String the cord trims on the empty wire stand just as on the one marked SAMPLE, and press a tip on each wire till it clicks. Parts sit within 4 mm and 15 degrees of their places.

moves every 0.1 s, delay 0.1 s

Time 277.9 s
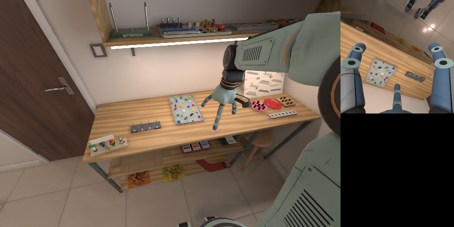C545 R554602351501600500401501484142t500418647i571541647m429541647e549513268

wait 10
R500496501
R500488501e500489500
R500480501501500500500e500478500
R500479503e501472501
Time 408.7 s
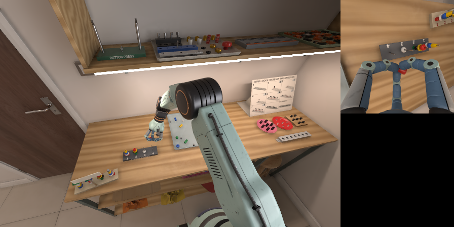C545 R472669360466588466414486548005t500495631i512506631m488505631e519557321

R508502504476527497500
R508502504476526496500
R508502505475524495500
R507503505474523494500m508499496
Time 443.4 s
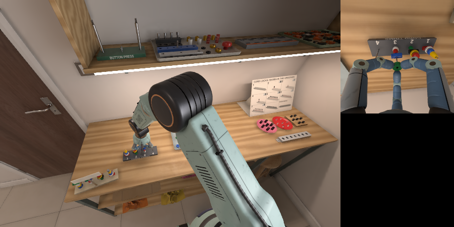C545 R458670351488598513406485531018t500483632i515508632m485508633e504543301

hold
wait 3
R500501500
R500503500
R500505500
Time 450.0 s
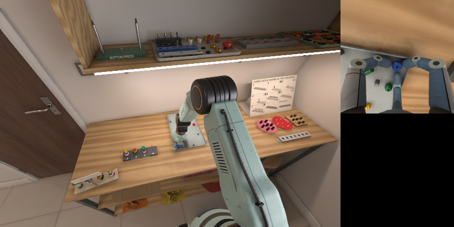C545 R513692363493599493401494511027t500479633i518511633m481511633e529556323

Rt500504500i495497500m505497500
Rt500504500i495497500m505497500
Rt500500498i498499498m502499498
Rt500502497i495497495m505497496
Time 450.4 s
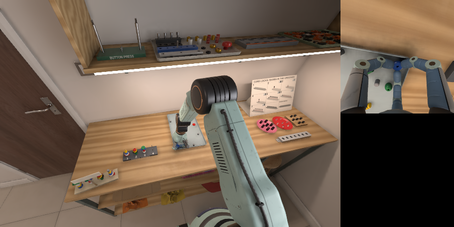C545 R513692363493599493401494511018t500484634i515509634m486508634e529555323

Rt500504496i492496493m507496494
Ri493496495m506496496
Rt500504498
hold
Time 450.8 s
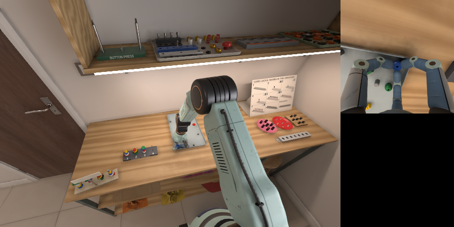C545 R513692363493599493401494511018t500483632i515508633m486508633e529556324

hold
R500493500
R498485499
R488475497
R476469495500502500500
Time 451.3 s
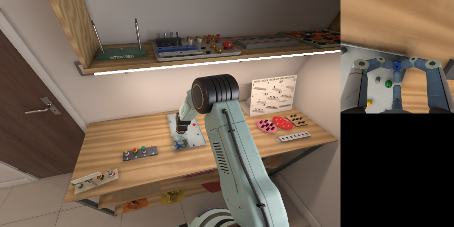C545 R513689362493599493401494511018t500483633i515508633m486508633e529553322

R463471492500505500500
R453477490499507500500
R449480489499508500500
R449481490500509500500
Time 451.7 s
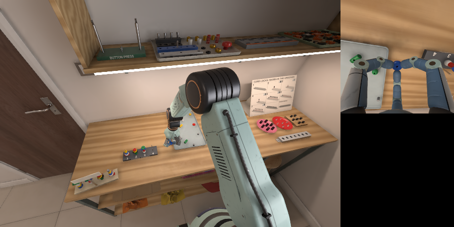C545 R498677359493599493402494517018t500483633i515508633m486508633e523546315

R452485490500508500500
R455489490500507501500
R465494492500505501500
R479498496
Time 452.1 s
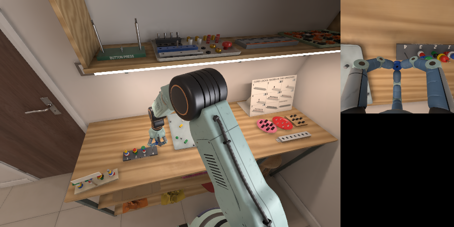C545 R477670355492600494405494529018t500483633i515508633m486508633e513544309

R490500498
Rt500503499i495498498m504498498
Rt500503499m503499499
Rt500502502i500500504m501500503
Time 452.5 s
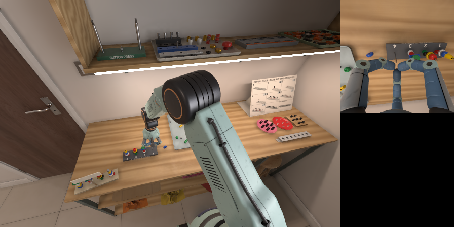C545 R471670354492600495405494531005t500487631i508504629m492504629e510545308

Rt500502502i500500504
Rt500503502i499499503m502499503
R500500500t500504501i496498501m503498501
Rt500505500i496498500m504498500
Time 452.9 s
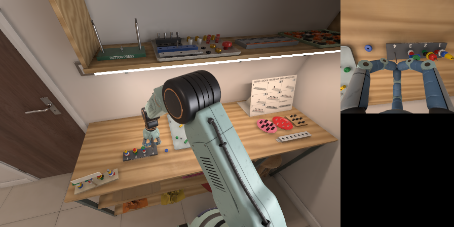C545 R471670354492599495405494531003t500490632i508505632m492504632e510545308

Rt500501499i498499499m502499499
R502500500i498499498m502499498
R507501500t500496499i502501498m498501498
R516504501501500499500t500490500i509505499m491505499
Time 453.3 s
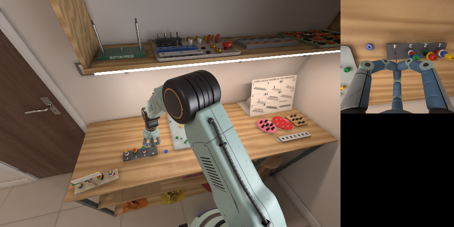C545 R471670354492599495405494531000t500491633i507504634m493504634e511545308

R528509501502500497500t500487501i512507499m488507499
R537514500503500495500t500490500i510506500m490506500
R539520501503501495500
R533522501503501496500
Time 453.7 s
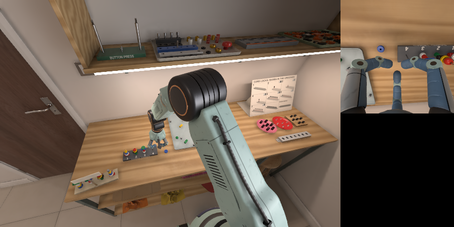C545 R482674354495600497405496531024t500479633i517510632m483509632e514544309

R523518500502500497500
R513511500501500498500
hold
R501501500
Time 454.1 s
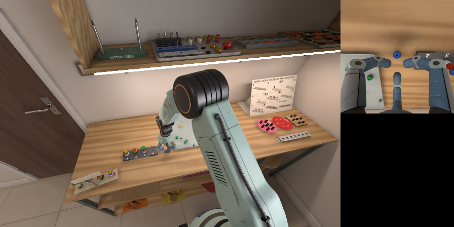C545 R493681354499600500405500531029t500477633i519511632m481511632e516546312

R500500500
hold
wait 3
R500504499
R499509499
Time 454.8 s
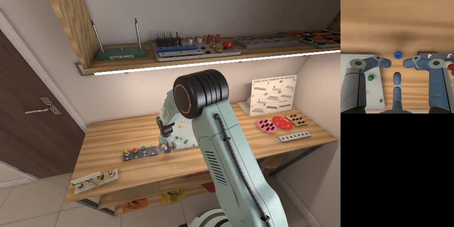C545 R493682354500600500405500532029t500477633i519511632m481511632e516546312

R499514498
R499518498
R499518499
R499516499
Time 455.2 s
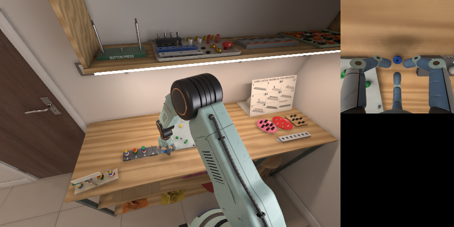C545 R493688354500600500405500531029t500477633i519511632m481511632e515550314

R500513500
R501511500
R500506500
R500502500
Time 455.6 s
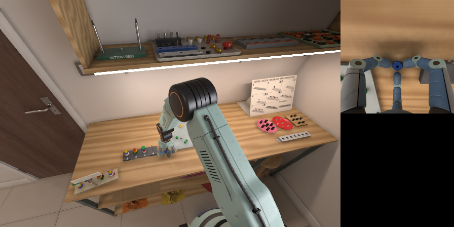C545 R493693353500600500405500531029t500477633i519511632m481511632e514554317

hold
hold
Rt500506500i496498500m504498500
hold
Rt500505500i496498500m504498500
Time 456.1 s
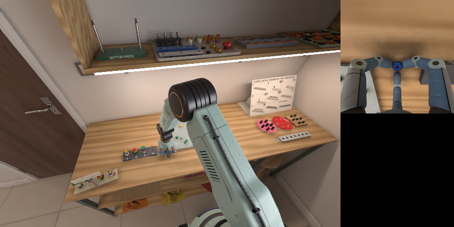C545 R493693354500600500405500531024t500480633i518510633m483510632e513555317

Rt500504500i496498500m504498500
Rt500503500i496498500m504498500
Rt500500499i498499499m501499499
Rt500501498i496497497m504497497
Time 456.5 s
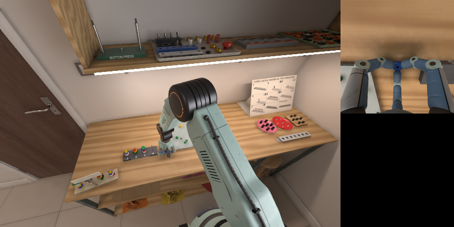C545 R493693354500600500405500531018t500484633i515509634m485509633e513554317

Ri495497496m504497496
Rt500503498m505498497
Rm506498496
Rt500504497i494497496m506497496
hold
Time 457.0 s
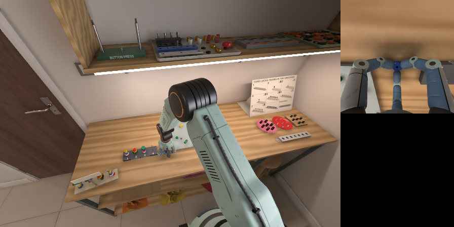C545 R493693354500600500405500531018t500483632i515508633m485508632e513555317

hold
R500494500
R499485500
R496472500
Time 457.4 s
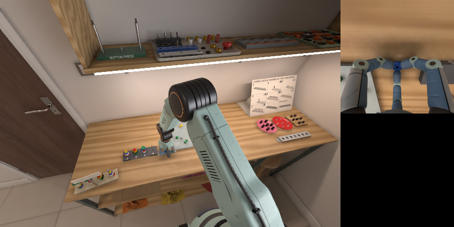C545 R493693354500600500405500531018t500483632i515508633m485508632e514554317

R491462500
R481458500
R472461500
R463473500
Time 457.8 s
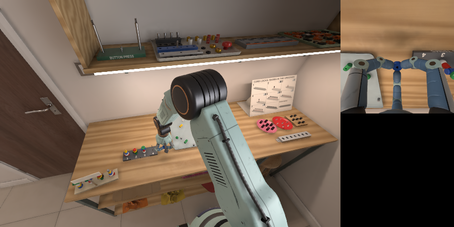C545 R488678354500600500405500532018t500483632i515508633m485508632e515545310

R459487500
R467496500
R480498501
R492499501
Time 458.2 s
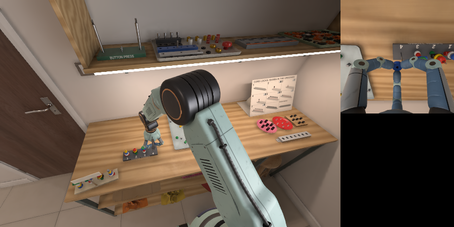C545 R474670354500600500405500532018t500483632i515508633m485508632e509544306

R498500500
hold
hold
hold
R500500500
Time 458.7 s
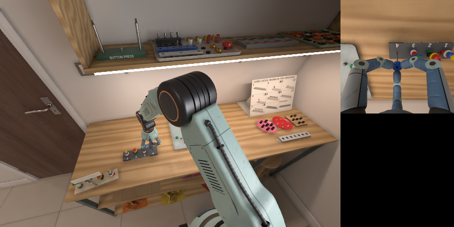C545 R471670354500600500405500532018t500483632i515508633m485508632e508545306

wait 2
R500501500
R500503500t500503499
R500505500
R500505500
R500505500
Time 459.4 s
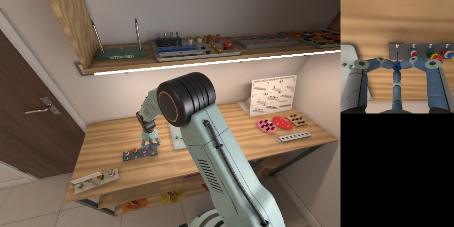C545 R471671354500600500405500532018t500483633i515508632m485508632e507545306

R500505500
R500506500
R500505500
R500504500
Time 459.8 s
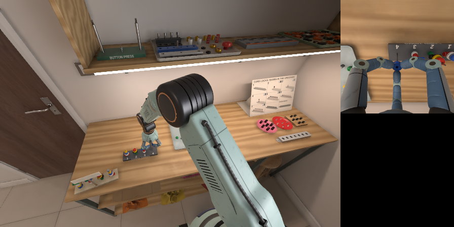C545 R471674354500600500405500532018t500483633i515508632m485508632e507547307

hold
hold
hold
R500504499
R500509499
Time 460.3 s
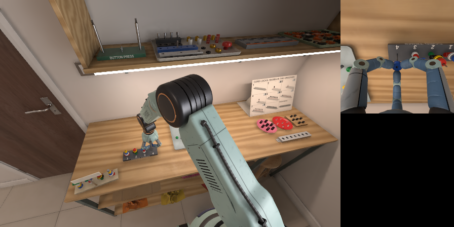C545 R471674354500600500405500532018t500483633i515508632m485508632e507547307

R500516500
R500521501
R500524500
R500523500
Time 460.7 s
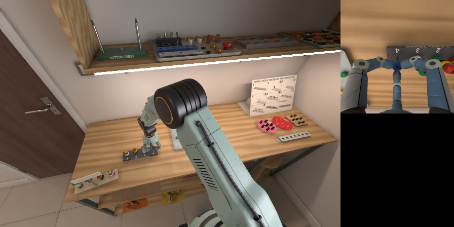C545 R471682354500600500405500532018t500483633i515508632m485508632e505551310

R500518500
R500512500
R500506500
R500502500
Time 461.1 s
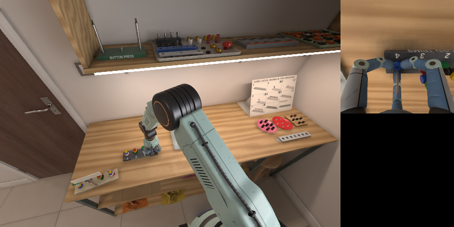C545 R471689354500600500405500532018t500483633i515508632m485508632e503557312

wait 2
Rt500502499i497498498m503499498
Rt500499500i499500500m501500500
Rt500498500i502501500m498501500
Rt500495500i504502500m496502500
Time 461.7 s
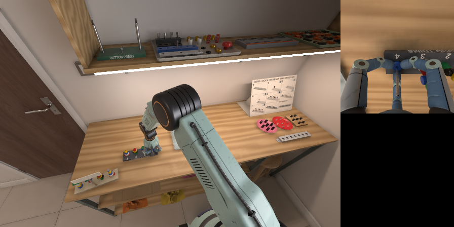C545 R471689354500600500405500532018t500483633i515508633m485508632e503557312

Ri504503500
Ri503502500m497502500
hold
hold
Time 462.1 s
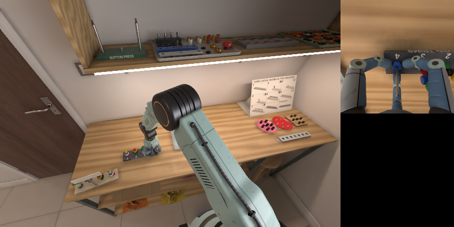C545 R471689354500600500405500532027t500478633i519511632m481510632e503557312

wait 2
R500493500t500502500i499500500m501500500
R500485500
R500473500t500501500
R501463502
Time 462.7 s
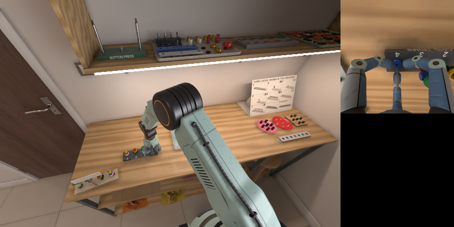C545 R471686354500600500405500532027t500479633i519511632m481511632e504555311

R509463511500499500500
R519471522500497500500
R527486531501495500500
R531499537503493500500
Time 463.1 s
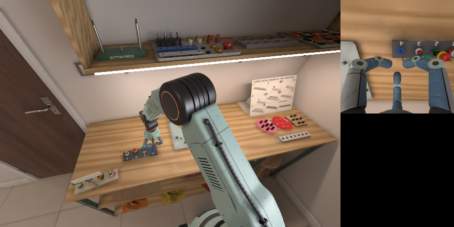C545 R475671359499600501405499530026t500479633i518511632m482511632e510546309

R533505539503491499500
R534506540504489499500
R534505540505488499500
R534505539505487499500
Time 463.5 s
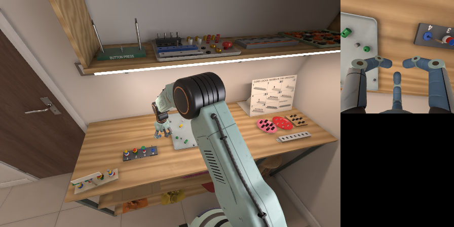C545 R489672375500600504401499517026t500479633i518511632m482511632e517550315

R534505540506486499500
R533506539506486498500
R534506540506486498500
R533506539506486498500
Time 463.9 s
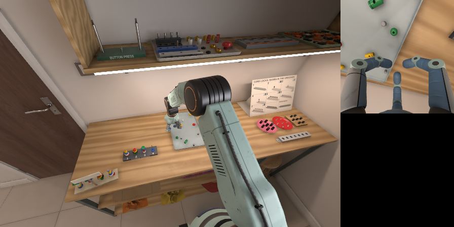C545 R504674392500599512400500496026t500479633i518511632m482511632e525555322

R534505539506486498500
R534505539506486498500
R534505539506487497500
R534506540505487497500
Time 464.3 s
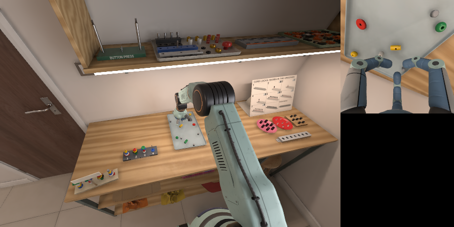C545 R517676407499598518403503478026t500479633i518511632m482511632e533563328

R533506540505488497500
R533506539505490497500
R531504537504491498500
R528504533504493498500
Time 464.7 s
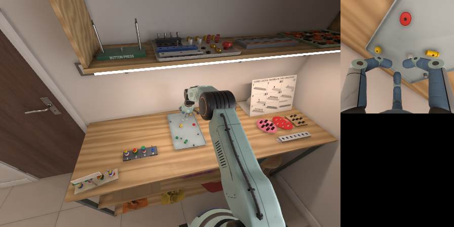C545 R533679426499597525409510459026t500479633i518511632m482511632e541577334

R520504524503496499500
R512502515502498499500
R506501507
hold
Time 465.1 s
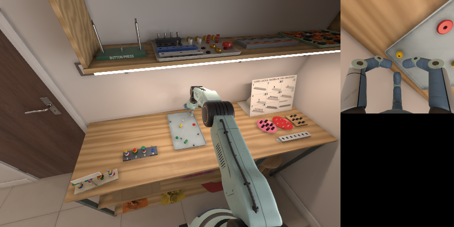C545 R542680436499596528413513453026t500479633i518511632m482511632e546590338

hold
hold
hold
hold
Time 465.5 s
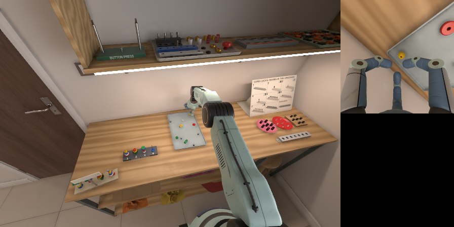C545 R543680437500596528413514453026t500479633i518511632m482511632e546591338

hold
R499507500
R499514500
R500519500
R500521500
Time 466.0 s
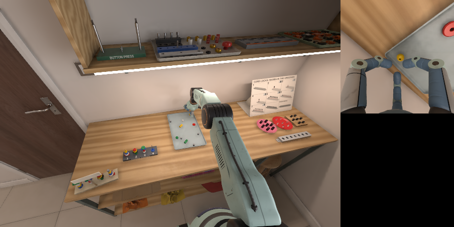C545 R543684437500596528413514453026t500479633i518511632m482511632e546593338

R500520499
R500514500
R500508500
hold
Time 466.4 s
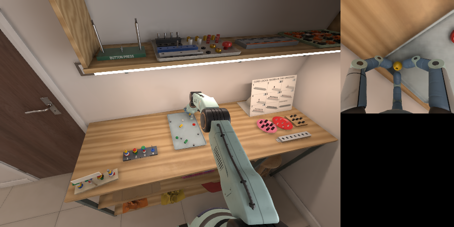C545 R543691437500596528413514453026t500479633i518511632m482511632e546599338

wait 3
Rt500505500i496497501m504498501
Ri496498500m504498500
Ri496497500m504498500
Rt500504500i495497500m505497500
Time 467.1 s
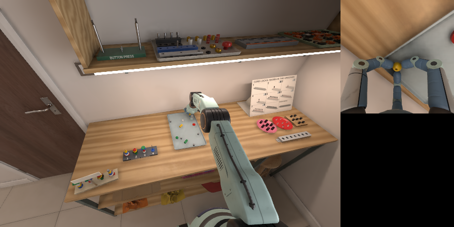C545 R543692437500596528413514453020t500483633i515509633m484509633e546600339

Rt500504500
Rt500500499i498499498m502499498
Rt500502497i496498496m504497496
Rt500504496i493496494m507496494
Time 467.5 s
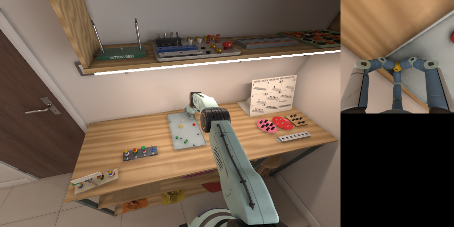C545 R543692437500596528413514453015t500485633i513508634m486508634e546600339

hold
Ri494497496
hold
hold
R500493500
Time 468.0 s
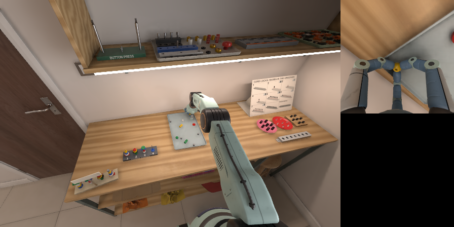C545 R543692437500596528413514453015t500485632i513507632m486508632e546600338

R499486499
R492478492
R484475482500501500500
R476478471499504500500
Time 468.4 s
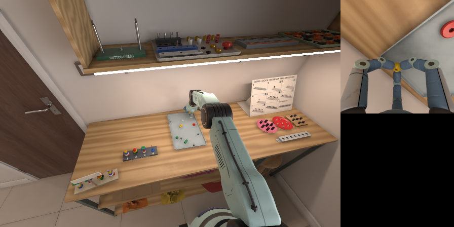C545 R541685435499596529413514453015t500485632i513507632m486508632e545593338

R469487463498507501500
R466492459498509500500
R466493459498511500500
R466493460498512500500
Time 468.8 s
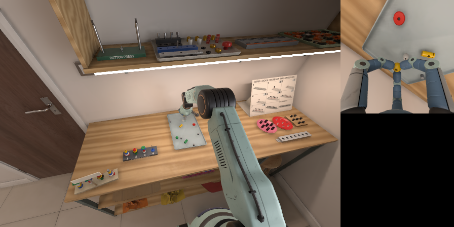C545 R529680421502596528409513461015t500485632i513507632m486508632e538571332

R465492460498513500500
R465493460499514500500
R466493460499514500500
R465493460498515500500
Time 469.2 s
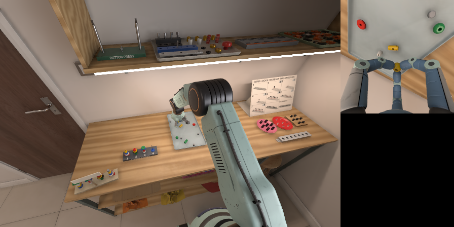C545 R513676402507596526402512482015t500485632i513507632m486508632e528559325

R466493461498515500500
R466493461499515499500
R466492460500515499500
R466493460500514500500
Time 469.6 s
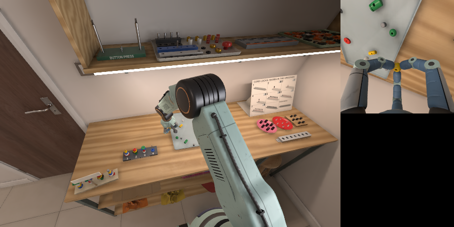C545 R498673385513596523401513503015t500485632i513507632m486508632e518551317

R466493460500513500500
R466495460500512499500
R466496461500511499500
R468498463499510500500
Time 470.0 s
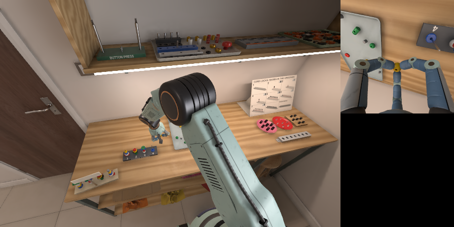C545 R483670368518596522403513522015t500485632i513507632m486508632e508547308

R471499466499508500500
R480499476500505500500
R487499485
R495500494500501500500
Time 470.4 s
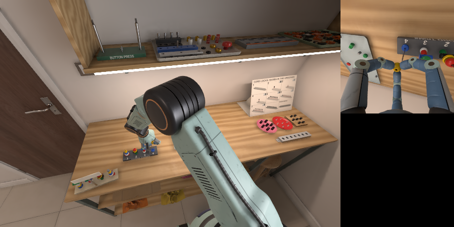C545 R473670356520596520406513532015t500485632i513507632m486508632e501545301

R498500498i495496496
R500500500499500500500
hold
hold
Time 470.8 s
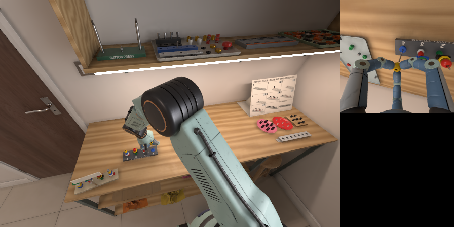C545 R471669354521596519406514532015t500485632i513507632m487508632e500545300

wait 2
R500501500
R500503500
R500505500
R500506501
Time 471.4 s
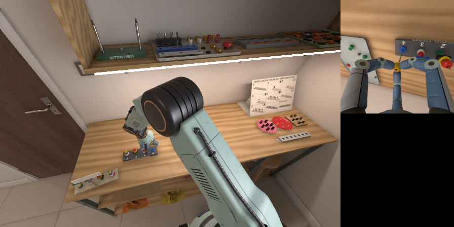C545 R471670354521596519406514532015t500485632i513507632m487508632e500546301

R500506501
R500506500
R500505500
R500504500
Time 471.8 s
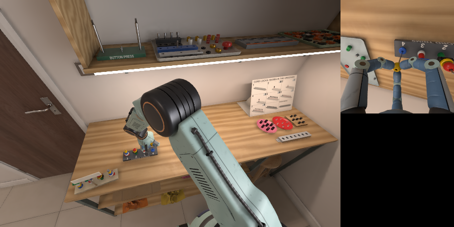C545 R471673354521596519406514532015t500485632i513507632m487508632e499547302

R500503500
R500502500
hold
hold
